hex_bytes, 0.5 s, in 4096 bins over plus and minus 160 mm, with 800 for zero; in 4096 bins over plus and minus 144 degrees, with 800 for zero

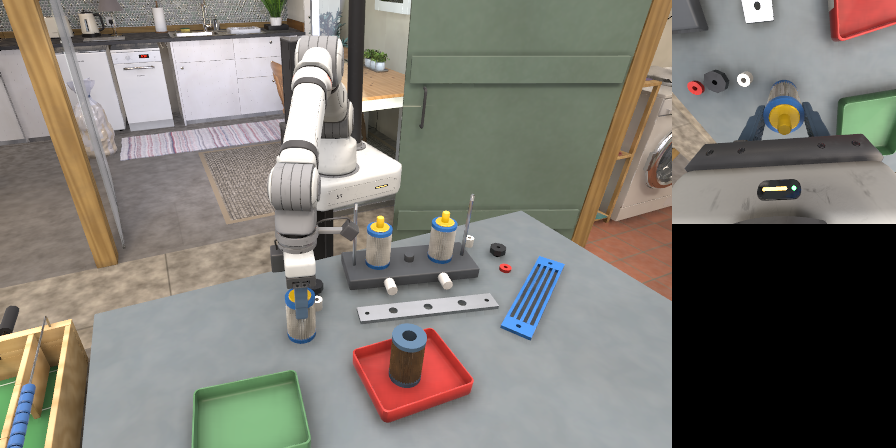R -63 503 580, 0 100 0, 16 0 -99, 52. Camera 583, 0 51 86, 100 0 0

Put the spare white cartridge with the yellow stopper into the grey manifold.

8527BF5828008008009E8
